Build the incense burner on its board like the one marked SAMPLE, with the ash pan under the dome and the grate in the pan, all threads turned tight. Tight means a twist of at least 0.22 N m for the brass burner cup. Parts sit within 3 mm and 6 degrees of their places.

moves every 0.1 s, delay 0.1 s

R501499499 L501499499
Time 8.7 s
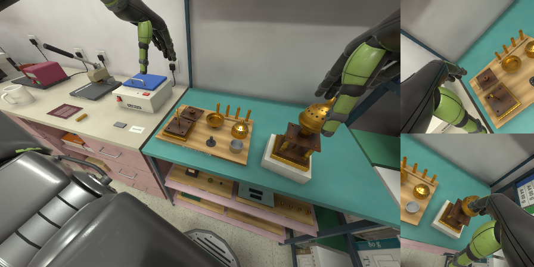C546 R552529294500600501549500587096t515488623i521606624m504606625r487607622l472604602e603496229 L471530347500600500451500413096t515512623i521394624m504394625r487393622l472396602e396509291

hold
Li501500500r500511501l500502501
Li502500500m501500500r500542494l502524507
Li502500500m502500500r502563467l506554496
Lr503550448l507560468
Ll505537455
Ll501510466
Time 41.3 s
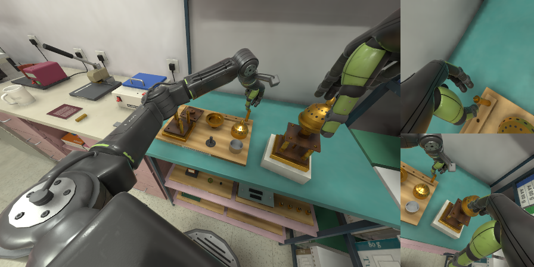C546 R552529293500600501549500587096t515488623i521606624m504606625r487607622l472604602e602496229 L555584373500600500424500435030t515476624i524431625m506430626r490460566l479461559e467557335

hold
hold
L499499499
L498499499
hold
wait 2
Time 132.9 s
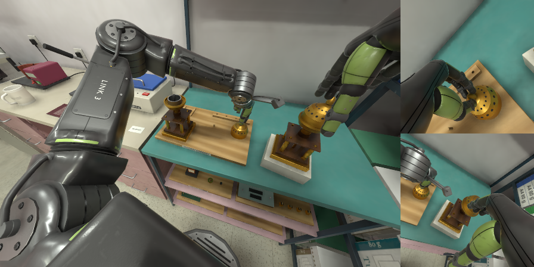C546 R552529293499600501549500587096t515488623i521606624m504606625r487607622l472604602e602496229 L543590354500600500451500413006t515466624i524444626m506444625r490460559l479460553e457519330

L500500499
Lr499499499l500499499
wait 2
L500489498r500498499
L500478498e497489495
L500464499e496484493
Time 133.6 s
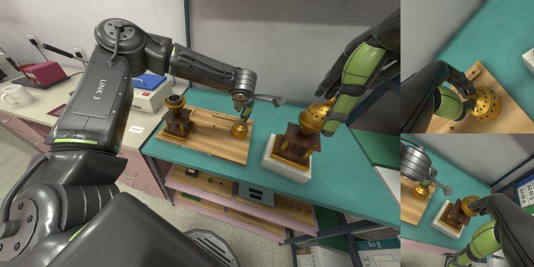C546 R552529294499600501549500587096t515488623i521606624m504606625r487607622l472604602e602496229 L543588354500600500451500413006t515465624i524444626m506444625r490457556l478458551e457518330

L500455499e495483492
L499449499e495482491
L499447499e496482490
L500445499e499482489
L499446499e500484489
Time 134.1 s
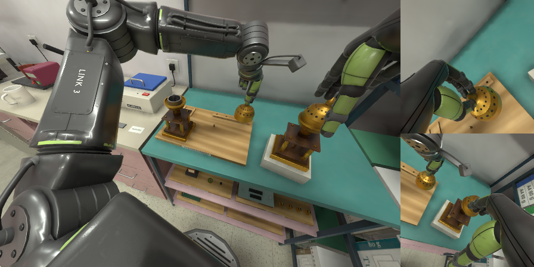C546 R552529293500600501549500587096t515488623i521606624m504606625r487607622l472604602e602496229 L543562354500600500451500413006t515465624i524444626m506444625r490457556l478458551e455509325

L493448499e496485490
L485452500e489487491
L469465502e475493493
L455481503501500500500t503480493
L447492503
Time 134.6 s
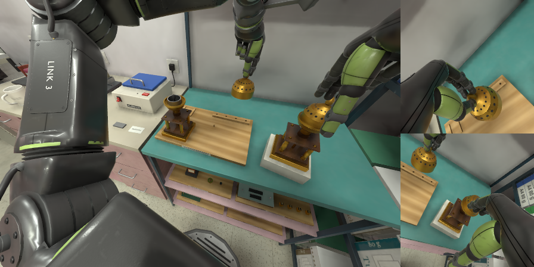C546 R552530293499600501549500587096t515488623i521606624m504606625r487607622l472604602e602496229 L533539355500600500450500413006t515465624i524444626m506444625r490457556l478458551e448502320

L446497503
L447499503e454513494
L448499503e455515491
L449498502501500500500e457519490
L448498502e460523489
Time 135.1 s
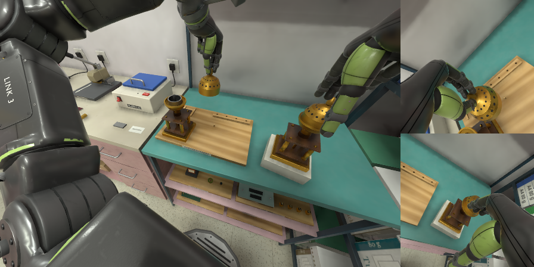C546 R552530294499600501549500587096t515488623i521606624m504606625r487607622l472604602e602496229 L504538357501600502450502413006t515465624i524444626m506444625r490457556l478458551e422509317

L448498502e463524488
L449500502
L457508502
L467516502
L483519500501500501500
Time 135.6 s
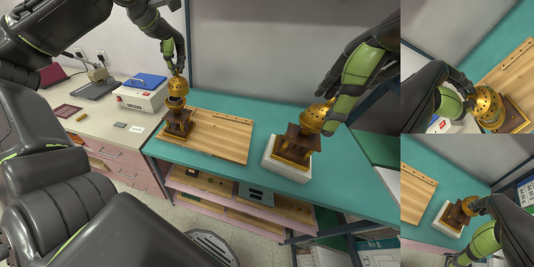C546 R552529294500600501549500587096t515488623i521606624m504606625r487607622l472604602e603497229 L478541359501600503450503413006t515465624i524444626m506444625r490457556l478458551e402523310

L495518498
L501510498
hold
L501498499
hold
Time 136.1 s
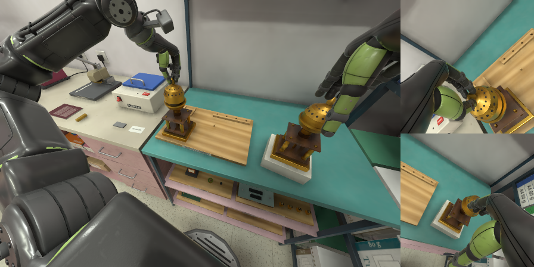C546 R552529294499600501549500587096t515488623i521606624m504606625r487607622l472604602e603497229 L475547359500600503450503413006t515465624i524444626m506444625r490457556l478458551e398530309

L500499498501500499500
L499499497505500496500
L498500496509500494500
L498503494509500494500
L498504493506500496500
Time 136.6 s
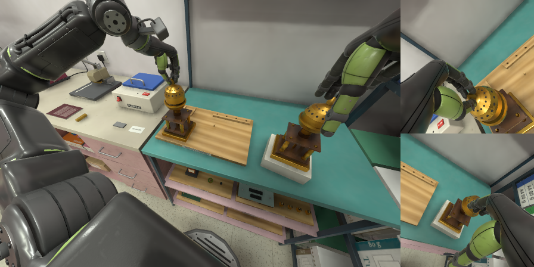C546 R552529294500600501549500587096t515488623i521606624m504606625r487607622l472604602e603497229 L474548358506599512451514414006t515465624i524444626m506444625r490457556l478458551e395534307

L497502492503500498500
L496500492
L498499495498500501500
L502500499496500503500
L504502504494500504500
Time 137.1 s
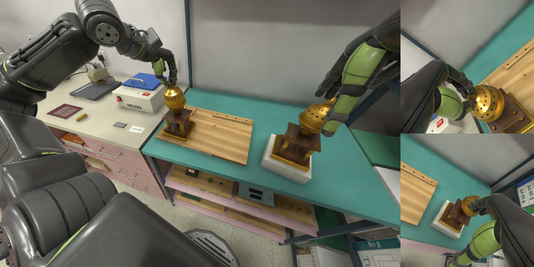C546 R552529294500600501549500587096t515488623i521606624m504606625r487607622l472604602e603497229 L473549356508599514451517414006t515466624i524444626m506444625r490457556l478458551e392539304

L505503506492500504500
L504503505493500504500
L503502504496500503500e507489504
L502501502498500502500t503480493i497512495
hold
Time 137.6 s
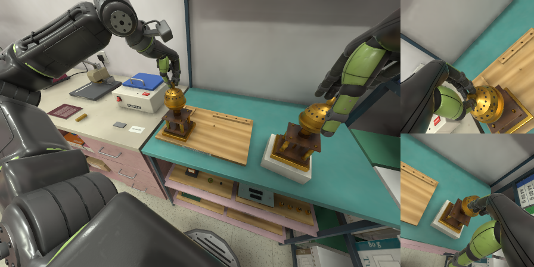C546 R552529294500600501549500587096t515488623i521606624m504606625r487607622l472604602e603497229 L474551359502600504451504413006t515465624i524444626m506444625r490457556l478458551e396533308

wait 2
Lt502490497i498506498m500505498
L500499499t500499500i500499500m500500501
Lt500502500i500498500m500498500
L501497499t500504500i500496500m500496500
L501489499t500510499i501488499m500488499r500501502l500501501
L500480498t500522499i499477499m500476499r500500504l500500503
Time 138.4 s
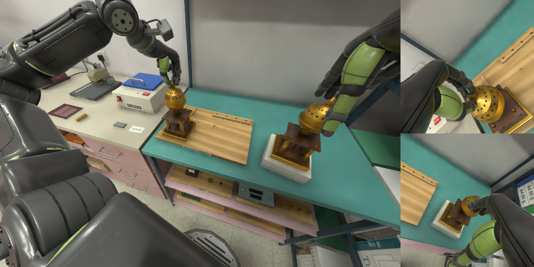C546 R552529294500600501549500587096t515488623i521606624m504606625r487607622l472604602e603497229 L474551359502600503451504413012t516468624i524441626m506442625r490457556l478458551e397532308

L496472498t500521500i499477500m500477500r500501504l500501504
L489469499t499514500r500503504
L475475500i500495500r500503504l501503504
L462484501t500501500r500501505l501502503
L456491502l501501503
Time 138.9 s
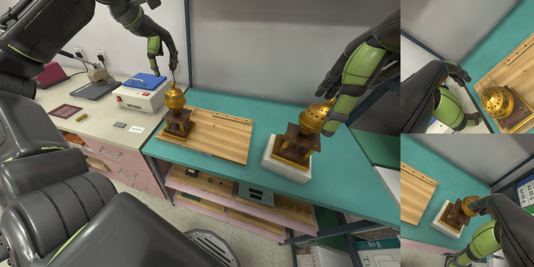C546 R552529294499600501549500587096t515488623i521606624m504606625r487607622l472604602e602497229 L468538359502600504451504413060t515491624i524416626m506416625r490460562l478460556e397529307

L456493501r500500502
L461494501r500500501
L467494501l500500501
L476495500
L483497500
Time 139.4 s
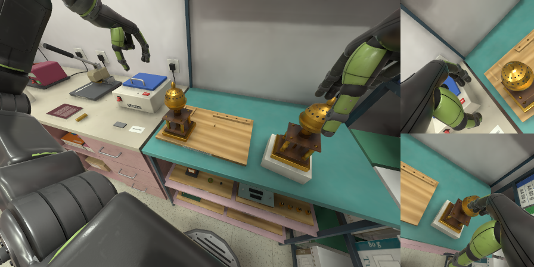C546 R552529294500600501549500587096t515488623i521606624m504606625r487607622l472604602e603497229 L446534360502600504450504413060t515491624i524416625m506416625r490460566l479461559e391538303

L491498500
hold
hold
hold
hold
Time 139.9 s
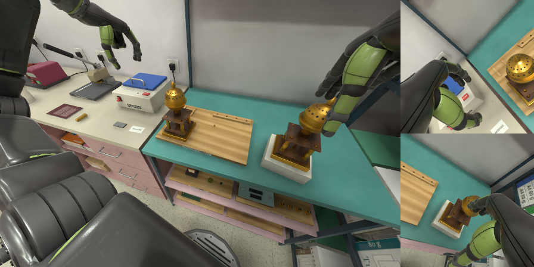C546 R552529294500600501549500587096t515488623i521606624m504606625r487607622l472604602e603497229 L441534361502600504450504413060t515491624i524416625m506416625r490460566l479461560e390540302

hold
L502499499
hold
hold
hold
hold
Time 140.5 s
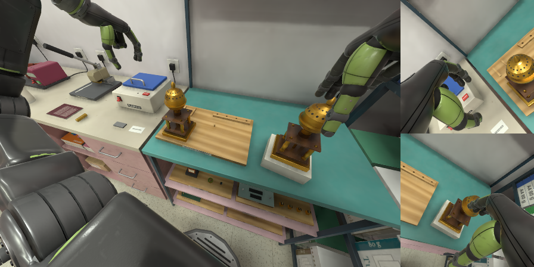C546 R552529294500600501549500587096t515488623i521606624m504606625r487607622l472604602e603497229 L441534361502600504450504413060t515491624i524416625m506416625r490460566l479461560e390540302

hold
hold
hold
hold
hold
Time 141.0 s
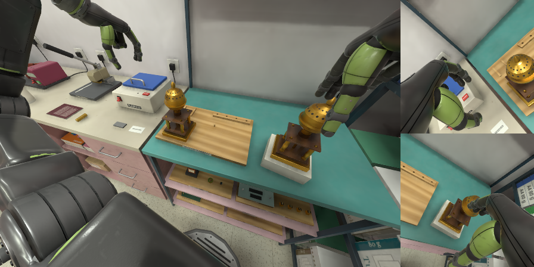C546 R552529294500600501549500587096t515488623i521606624m504606625r487607622l472604602e603497229 L441534361502600504450504413060t515491624i524416625m506416625r490460566l479461560e390540302

done
